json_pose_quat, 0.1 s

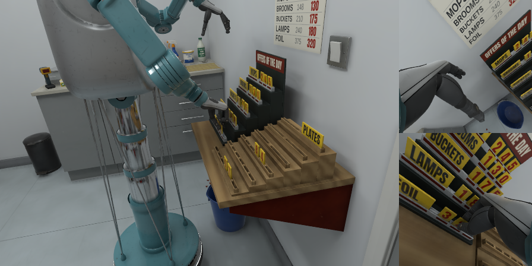R 369 -76 55, 11 0 -99, 99 -11 11, 0, tips 15 37 125, 16 53 126, 6 44 66. L 432 221 398, 0 0 -100, -100 0 0, 96, tips 15 12 123, 21 -106 124, 4 -106 125. Base. Camera 164 -1015 479, 11 90 -42, 98 -16 -9
{"right": {"position": [0.369, -0.076, 0.055], "rotation": [0.038, 0.744, 0.666, 0.041], "gripper": 0.000, "thumb": [0.015, 0.037, 0.125], "index": [0.016, 0.053, 0.126], "middle": [0.006, 0.044, 0.066]}, "left": {"position": [0.432, 0.221, 0.398], "rotation": [0.000, 0.707, -0.707, 0.000], "gripper": 0.096, "thumb": [0.015, 0.012, 0.123], "index": [0.021, -0.106, 0.124], "middle": [0.004, -0.106, 0.125]}, "base": [0.000, 0.000, 0.000]}

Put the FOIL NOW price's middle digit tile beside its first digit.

{"right": {"thumb": [0.015, 0.035, 0.125], "index": [0.016, 0.056, 0.126]}}
